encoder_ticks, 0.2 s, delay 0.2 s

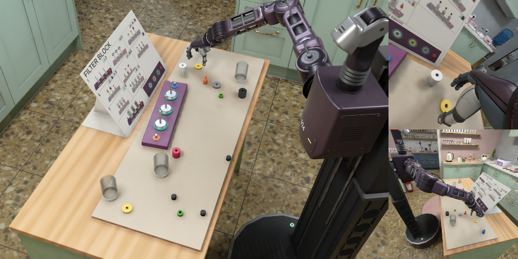R joints 60 97 -92 84 -118 31 -124, 333 -636 66, 0 1 -100, 70 -71 -1, 60, tips 13 3 105, 20 75 105, 5 76 105, -8 34 55, -18 33 50. Torso joints 684. Base. Camera 562 749 1168, -11 -67 -74, -99 13 4
2725,3153,1006,3001,701,2406,642,60,13,3,105,20,75,105,5,76,105,-8,34,55,-18,33,50,684,0,0,2048

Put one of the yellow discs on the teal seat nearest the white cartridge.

2704,3131,980,2940,724,2357,635,60,13,3,105,20,76,106,5,75,105,-8,34,55,-18,33,50,684,0,0,2048
